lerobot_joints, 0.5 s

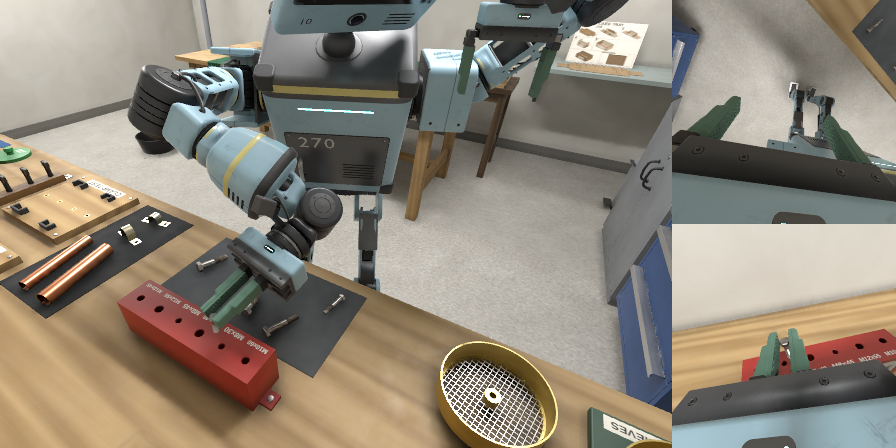R joints 133 6 -119 89 -141 100 115, 663 -116 129, 79 -55 -28, -54 -83 12, 14. L joints 28 129 43 116 -38 99 -132, 323 287 352, 0 0 -100, 0 -100 0, 110. Torso joints 354. Base. Camera 968 60 504, -81 -5 -58, -8 100 2
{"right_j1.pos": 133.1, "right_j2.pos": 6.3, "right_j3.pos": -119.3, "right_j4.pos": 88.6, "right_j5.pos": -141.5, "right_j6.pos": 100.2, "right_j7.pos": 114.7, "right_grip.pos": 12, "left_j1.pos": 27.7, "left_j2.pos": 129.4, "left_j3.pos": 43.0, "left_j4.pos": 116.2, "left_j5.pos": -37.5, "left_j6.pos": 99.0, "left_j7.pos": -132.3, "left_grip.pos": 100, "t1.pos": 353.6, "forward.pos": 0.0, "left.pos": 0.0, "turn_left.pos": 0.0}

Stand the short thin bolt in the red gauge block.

{"right_j1.pos": 132.0, "right_j2.pos": 5.5, "right_j3.pos": -120.2, "right_j4.pos": 87.3, "right_j5.pos": -143.5, "right_j6.pos": 100.9, "right_j7.pos": 121.9, "right_grip.pos": 0, "left_j1.pos": 27.6, "left_j2.pos": 129.3, "left_j3.pos": 43.0, "left_j4.pos": 116.3, "left_j5.pos": -37.6, "left_j6.pos": 98.9, "left_j7.pos": -132.3, "left_grip.pos": 100, "t1.pos": 354.6, "forward.pos": 0.0, "left.pos": 0.1, "turn_left.pos": 0.0}
